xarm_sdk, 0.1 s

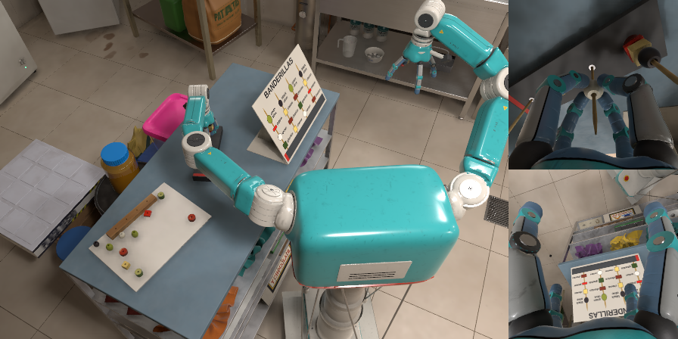R 439 -204 435, 0 0 -100, 0 100 0, 126, tips 0 -73 123, 72 0 123, 0 72 123, -72 0 123. L 567 500 92, 1 -1 -100, 99 13 1, 18, tips 0 15 123, 15 0 123, 0 -16 123, -16 0 123. Base. Camera -608 288 1313, 62 2 -78, -3 -100 -5
right.set_servo_cartesian([439.4, -204.4, 435.3, 179.9, -0.1, 180.0])
right.set_gripper_position(850)
right.move_thumb(0.0, -72.6, 123.2)
right.move_index(72.4, 0.0, 123.3)
right.move_middle(0.0, 72.4, 123.3)
right.move_ring(-72.4, 0.0, 123.3)
left.set_servo_cartesian([567.5, 500.2, 92.1, 179.4, 0.8, 97.6])
left.set_gripper_position(121)
left.move_thumb(0.0, 15.5, 123.0)
left.move_index(15.0, 0.0, 123.0)
left.move_middle(0.0, -15.9, 123.0)
left.move_ring(-16.4, 0.0, 122.9)
base.move(0.0, 0.0, 0.0)

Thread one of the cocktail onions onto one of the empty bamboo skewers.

left.set_servo_cartesian([567.2, 501.0, 75.0, 179.4, 0.7, 97.6])
left.set_gripper_position(140)
left.move_thumb(0.0, 17.5, 123.0)
left.move_index(17.0, 0.0, 123.0)
left.move_middle(0.0, -17.9, 123.0)
left.move_ring(-18.4, 0.0, 122.9)
